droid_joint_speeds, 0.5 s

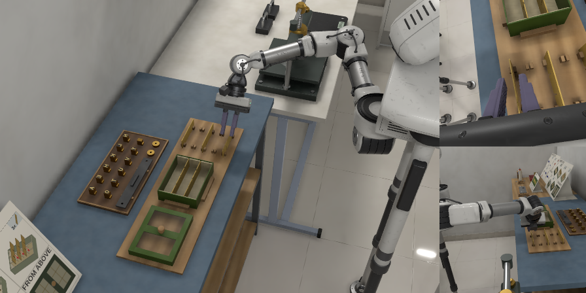R joints 69 104 -95 107 -42 64 -70, 695 4 79, -4 61 -79, 100 8 0, 21. Torso joints 557. Camera 212 1261 1314, 27 -67 -70, -93 -38 0

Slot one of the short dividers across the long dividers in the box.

[0.01, 0.01, -0.02, 0.01, 0.00, -0.01, -0.02, 0.81, -0.004]
